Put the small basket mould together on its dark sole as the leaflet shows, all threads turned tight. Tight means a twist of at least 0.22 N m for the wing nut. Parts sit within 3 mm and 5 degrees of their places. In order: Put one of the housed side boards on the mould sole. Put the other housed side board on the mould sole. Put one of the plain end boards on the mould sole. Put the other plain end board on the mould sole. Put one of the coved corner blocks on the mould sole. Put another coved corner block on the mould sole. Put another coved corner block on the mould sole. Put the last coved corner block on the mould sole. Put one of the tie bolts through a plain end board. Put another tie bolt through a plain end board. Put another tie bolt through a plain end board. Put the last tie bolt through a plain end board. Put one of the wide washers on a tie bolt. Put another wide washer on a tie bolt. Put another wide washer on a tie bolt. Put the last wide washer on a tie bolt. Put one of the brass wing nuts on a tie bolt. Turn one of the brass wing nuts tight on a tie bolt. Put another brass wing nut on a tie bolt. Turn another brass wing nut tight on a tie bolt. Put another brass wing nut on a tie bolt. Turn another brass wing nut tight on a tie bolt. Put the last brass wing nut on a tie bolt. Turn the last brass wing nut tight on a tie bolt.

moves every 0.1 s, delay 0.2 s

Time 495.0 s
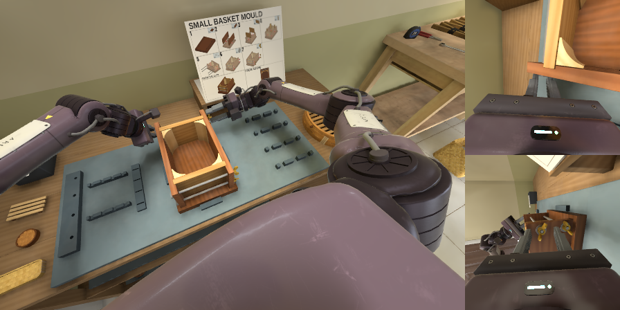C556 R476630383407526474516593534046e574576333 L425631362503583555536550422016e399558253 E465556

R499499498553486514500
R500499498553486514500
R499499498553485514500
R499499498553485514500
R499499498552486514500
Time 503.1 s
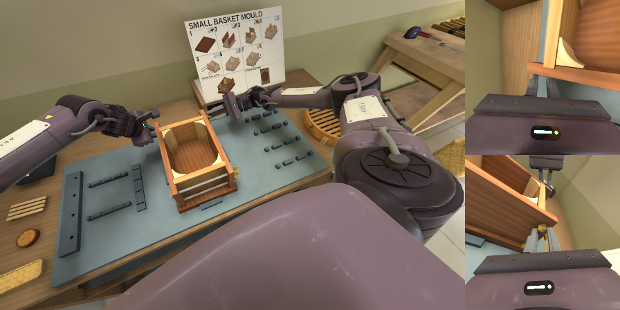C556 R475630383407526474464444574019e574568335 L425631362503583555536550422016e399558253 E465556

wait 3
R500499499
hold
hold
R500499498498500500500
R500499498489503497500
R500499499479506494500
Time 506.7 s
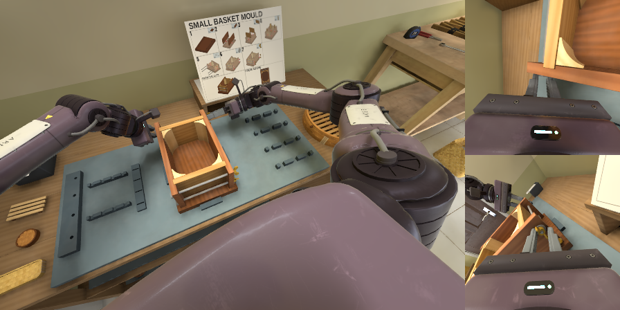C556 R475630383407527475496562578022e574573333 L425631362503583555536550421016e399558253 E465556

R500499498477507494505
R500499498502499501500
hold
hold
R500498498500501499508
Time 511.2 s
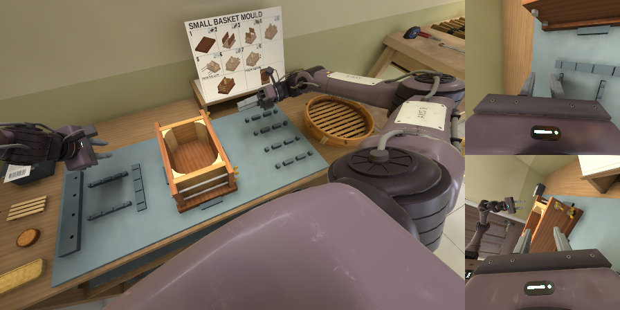C556 R506613378407526475507581558046e598560321 L400617332503584555536550421030e381551221 E465556

hold
hold
hold
hold
hold
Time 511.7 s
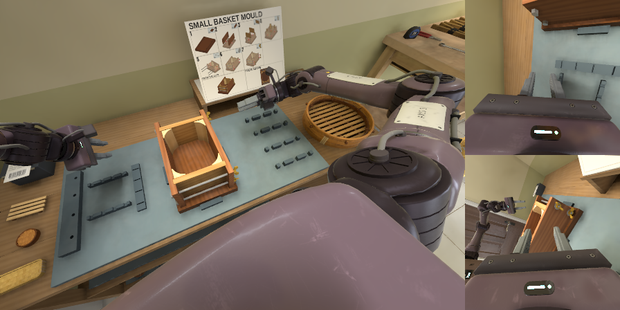C556 R506613378407526475507581558046e597560321 L400617332503584555536550421030e381551221 E465556

hold
hold
hold
hold
hold
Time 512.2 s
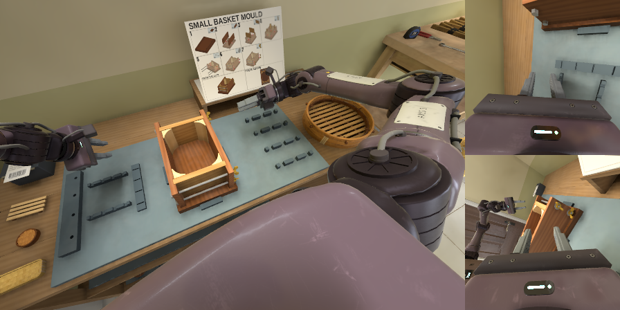C556 R506613378407526475507581558046e597560321 L400617332503584555536550421030e381551221 E465556

done
